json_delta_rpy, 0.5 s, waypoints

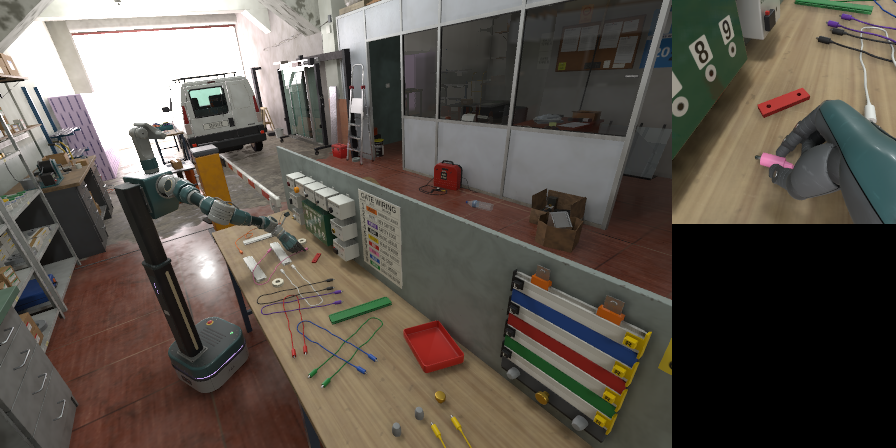R 358 -661 883, 52 -27 -81, -50 -86 -3, 1, tips 15 36 124, 16 60 125, 7 45 63, -10 43 57, -22 42 51. Base. Camera -813 -1711 1763, 74 51 -44, 52 -85 -11

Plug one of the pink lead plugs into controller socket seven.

{"arm": {"position": {"x": 4.6, "y": -2.0, "z": -10.0}, "rotation": {"roll": 0.2, "pitch": 0.2, "yaw": 0.1}, "grip": 0.00, "thumb": {"thumb_x": 0.7, "thumb_y": 9.9, "thumb_z": -3.1}, "index": {"index_x": 2.1, "index_y": -10.8, "index_z": -3.0}, "middle": {"middle_x": -0.1, "middle_y": -0.4, "middle_z": -0.3}, "ring": {"ring_x": 0.0, "ring_y": 1.0, "ring_z": -1.0}, "little": {"little_x": 0.5, "little_y": -0.6, "little_z": 0.2}}, "base": {"forward": -0.1, "left": -0.1, "turn_left": 0.0}}
